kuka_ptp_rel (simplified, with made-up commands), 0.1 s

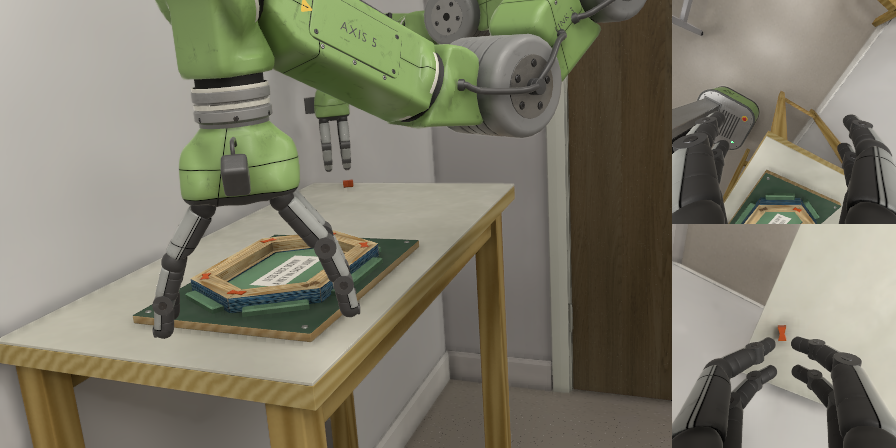R joints 15 27 37 31 141 116 8, 612 -340 54, 0 0 -100, -47 88 0, 17, tips 18 -17 147, 18 16 147, -18 16 146, -18 -17 147. L joints 61 -17 60 75 73 -162 -139, 267 529 110, 0 0 -100, 87 49 0, 126, tips 19 74 146, 18 -74 146, -18 -74 146, -18 74 146. Torso joints 784. Base. Camera -62 1024 326, 44 -86 -25, -90 -43 -9

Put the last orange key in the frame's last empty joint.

R: PTP_REL {A1 0.10, A2 0.15, A3 -0.18, A4 -0.07, A5 0.09, A6 -0.14, A7 -0.03}
L: PTP_REL {A1 -0.10, A2 -0.15, A3 0.17, A4 0.00, A5 0.03, A6 -0.04, A7 0.13}
